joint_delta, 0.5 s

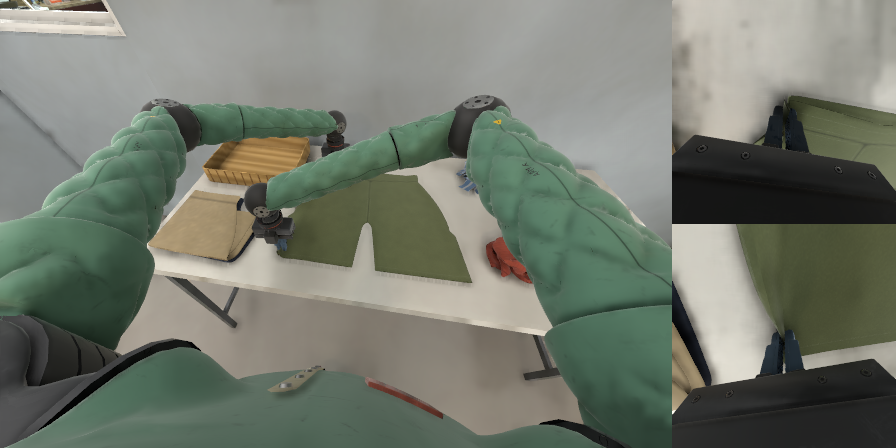R joints 90 -2 -111 105 84 -73 103, 509 260 814, 0 -5 -100, 9 -99 5, 5. L joints 85 29 -103 75 92 -72 45, 929 151 815, 0 -5 -100, 0 -100 5, 6. Torso joints 667. Base. Head 10 50. Camera 140 17 1421, 63 11 -77, 17 -98 0

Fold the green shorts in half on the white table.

R510505501509508505500495 L507498494501506501502501 T496 B500500500
